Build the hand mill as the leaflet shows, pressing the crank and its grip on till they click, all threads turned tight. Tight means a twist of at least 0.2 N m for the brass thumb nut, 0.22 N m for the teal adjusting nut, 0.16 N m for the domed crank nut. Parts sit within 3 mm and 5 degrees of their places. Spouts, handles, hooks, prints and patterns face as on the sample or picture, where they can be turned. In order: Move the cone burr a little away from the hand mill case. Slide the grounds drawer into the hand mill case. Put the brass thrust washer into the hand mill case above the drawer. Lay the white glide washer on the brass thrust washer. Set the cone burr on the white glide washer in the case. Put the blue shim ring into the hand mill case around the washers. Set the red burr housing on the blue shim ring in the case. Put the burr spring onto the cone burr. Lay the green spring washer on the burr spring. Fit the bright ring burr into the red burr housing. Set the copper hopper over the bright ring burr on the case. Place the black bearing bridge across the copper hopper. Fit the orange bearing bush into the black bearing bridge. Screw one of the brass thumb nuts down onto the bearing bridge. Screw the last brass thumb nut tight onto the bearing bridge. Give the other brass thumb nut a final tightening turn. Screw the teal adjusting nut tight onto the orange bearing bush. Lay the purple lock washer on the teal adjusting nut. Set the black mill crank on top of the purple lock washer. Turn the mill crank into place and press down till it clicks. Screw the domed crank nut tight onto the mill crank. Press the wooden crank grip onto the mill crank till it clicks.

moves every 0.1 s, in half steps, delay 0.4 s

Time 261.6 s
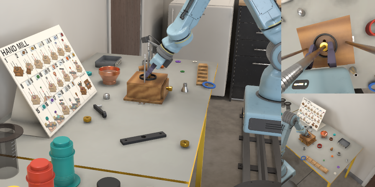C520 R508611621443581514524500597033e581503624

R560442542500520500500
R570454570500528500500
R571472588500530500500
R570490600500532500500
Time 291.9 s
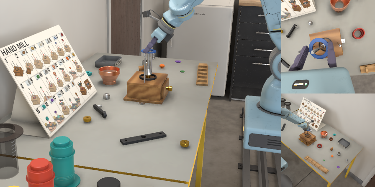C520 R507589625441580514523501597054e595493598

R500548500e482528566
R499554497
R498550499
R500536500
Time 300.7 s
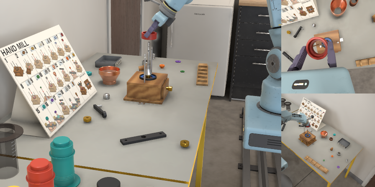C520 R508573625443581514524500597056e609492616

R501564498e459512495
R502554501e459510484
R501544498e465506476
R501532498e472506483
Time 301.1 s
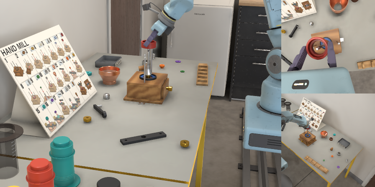C520 R508583625444581515524499597056e603494616

R503528499500500500500e478508499
R502530501e482512516
R502530501e487516534
R500536500500500500500e486522551
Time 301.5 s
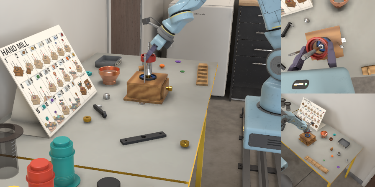C520 R508595625443581515524499597056e594496613

R500544500e481530559
R500540500e482530551
R500528500
R500516500
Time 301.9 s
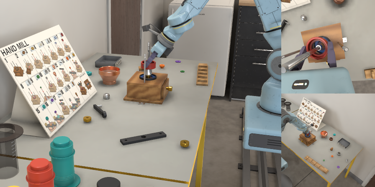C520 R508602625443581515524499597056e590499616

hold
hold
hold
R500500500
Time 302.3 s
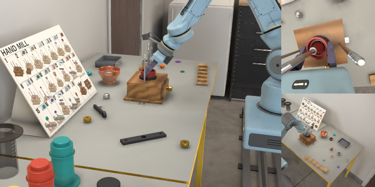C520 R508610625443581515524499597056e587504627

R499500502500500500510
hold
hold
hold
R500496500
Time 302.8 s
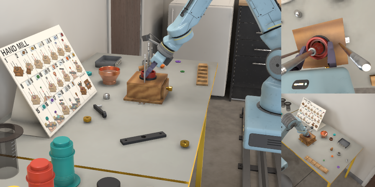C520 R508610625443581514524499597056e586505628

R506488501
R514478502
R524462500
R529450498500500500466
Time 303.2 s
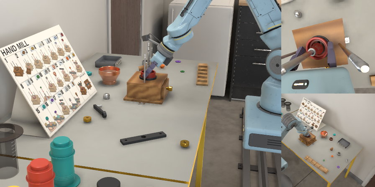C520 R508610626443581514524499597067e586505628

R522460499
R513478506500502500500
R508488508
R510486507500502500500
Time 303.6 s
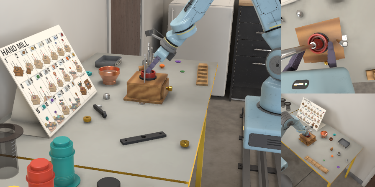C520 R512604626443581514524499597067e591501623

R510488507
R508488508501502498500
R508488508
R507486505500502500500
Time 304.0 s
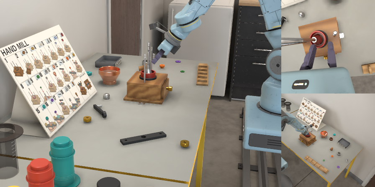C520 R515599626443581515524499597033e596496616

R509488508
R508490508e502492466
R508486506502502501500e499492454
R512478518502504501500e504492456
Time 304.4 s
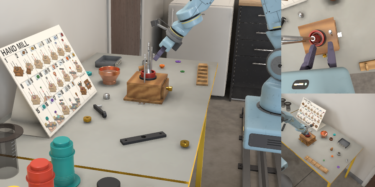C520 R517596628444581516526499597033e598494610

R519472541500506500500
R526472560500508500500
R527474569500508500500
R522482590500510500500
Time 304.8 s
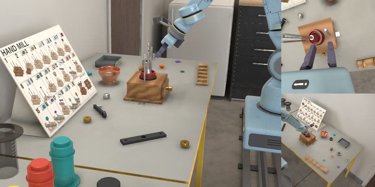C520 R518593629444581517527499596033e599492603

R516492608500512500500
R513502615500512500500
R508508615500512500500
R504516615500512500500
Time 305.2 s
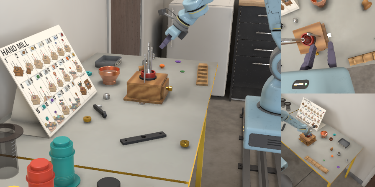C520 R523587643444581520532499595033e601491599

R500522614500512500500
R499526613500512500500
R497528610502512501500
R496530609502512501500
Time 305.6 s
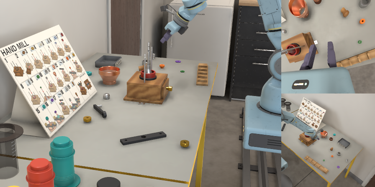C520 R525588667447581524541500591033e596494608

R494532609500512500500
R492534608500512500500
R493536606502512501500
R493538606502512501500
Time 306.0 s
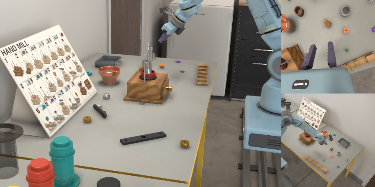C520 R525594692449581529549500587033e587502621

R492538608500512500500
R488540606500510500500
R489540604502510501500
R489542604502512501500
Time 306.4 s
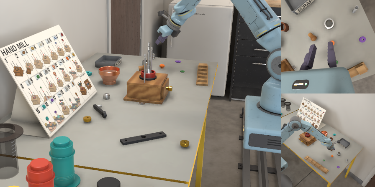C520 R523601716452581533557500582033e578514635

R491538601502512501500
R492534588499510502500
R494526569499508502500
R496518549502504501500
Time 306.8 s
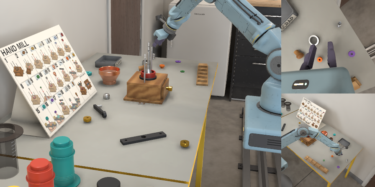C520 R521610739455581537563500577033e571532649

R497510527502502501500
R499504513
hold
hold
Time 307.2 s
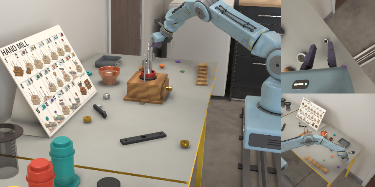C520 R520617756457581540569500573033e569552662

hold
hold
R497508497
R493518495
R490530493
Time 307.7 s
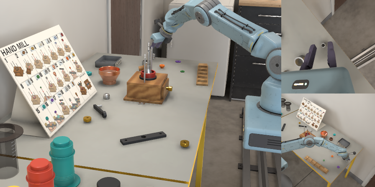C520 R520618759457581540569500572033e570557665

R490536493
R492536494
R495532496
R497526497
R497520497500500500467
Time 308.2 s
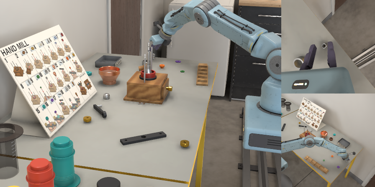C520 R518622758457581540569500572033e569558665

hold
hold
R500500500
hold
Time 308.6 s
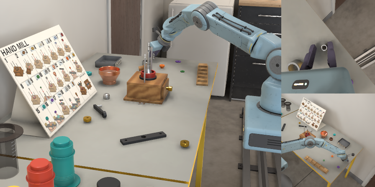C520 R517629757457581540569500572033e568562665

hold
R500498500
R499486497
R499474488500498500500
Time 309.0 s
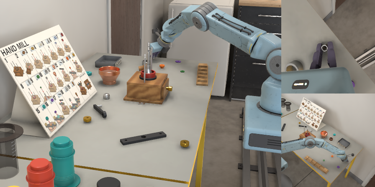C520 R517630757457581540569500572014e567562665

R498468464500492500500
R496468439500486500500e506422467
R496462415500482500500e511404459
R495458402500478500500
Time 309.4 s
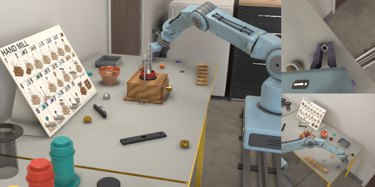C520 R517629757457581540569500572014e567561664

R495456393498476499500
R495458393498476499500
R496458395498476499500
R495456393498476499500
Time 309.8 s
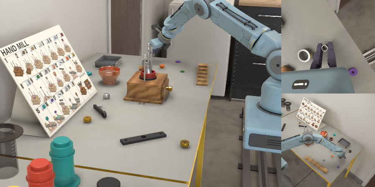C520 R516622745454581537562500578014e568546658

R495456393500476500500
R494456395500476500500
R495456393498476499500
R495456393498476499500
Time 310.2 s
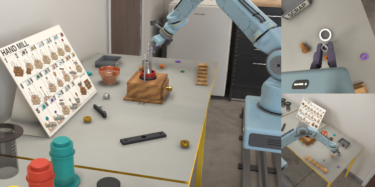C520 R515612721448581528547500588014e573527647

R494456395500476500500
R494456395500476500500
R495456393498476499500
R496456395498476499500
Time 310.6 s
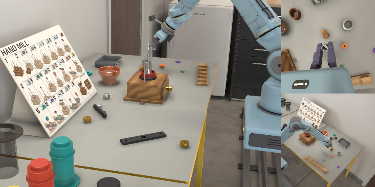C520 R514603698444581518530500595014e579513635

R493456396498476499500
R494456395500476500500
R494458395500476500500
R495458393498476499500
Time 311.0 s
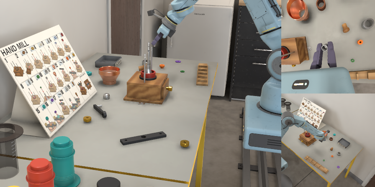C520 R513593674442581508513499599014e586503622

R494458395498476499500
R493460396500476500500
R494466408500480500500
R494476423500484500500
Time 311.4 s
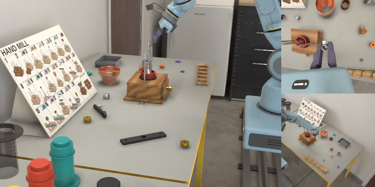C520 R512584651441581497494499600014e593496610

R495484446498488499500
R496490465498492499500
R496496485
hold
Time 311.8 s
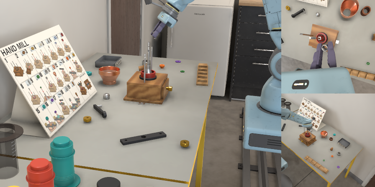C520 R511575629443581487478499597014e600491601

R500500500
hold
hold
hold
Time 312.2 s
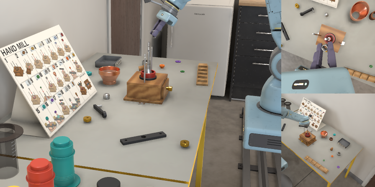C520 R511573621444581483472500596014e602491599

hold
R486504496
R475508491
R477514492
R485516494501498498500
R493518497
R496518498
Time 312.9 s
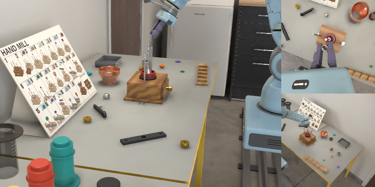C520 R510573621444581483472500596014e601491599

hold
R500502500
hold
hold
